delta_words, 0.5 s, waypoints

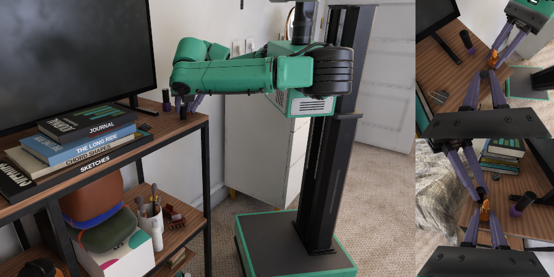R -65 294 850, -44 59 -67, -83 0 55, 20. L -79 277 800, -17 75 64, 97 0 26, 20. Camera 1219, -1 43 90, 100 2 0

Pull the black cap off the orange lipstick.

R down 1 tipaway 0 open 24 L down 2 tipaway 0 open 19
